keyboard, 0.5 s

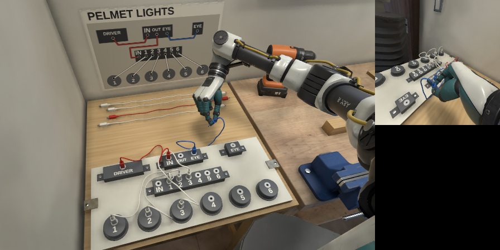R 103 549 516, 17 87 -46, -75 -19 -63, 1, tips 14 34 124, 16 56 125, 7 45 63, -10 43 56, -22 42 51. Base. Camera 677, 3 74 67, 100 -4 0

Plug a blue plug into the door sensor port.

> d59 f20 s21 k10 e7 l14 x1 thumb 0 -3 1 index -1 3 1 middle 0 0 2 ring 0 -1 3 little 0 -1 2
